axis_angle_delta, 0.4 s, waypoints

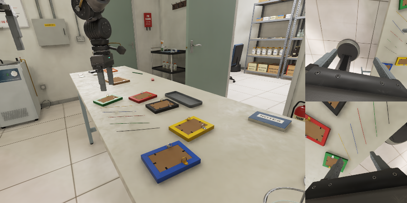R 613 -350 124, 0 0 -100, -90 44 0, 82. L 448 -90 295, 0 0 -100, 0 -100 0, 110. Camera -53 -299 293, 87 -32 -37, -36 -93 -6

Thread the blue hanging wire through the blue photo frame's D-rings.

right position: 0.6 0.1 -11.5; rotation: 0.93 -0.32 0.17 0.4; gripper: 1.8
left position: 0.0 0.0 0.0
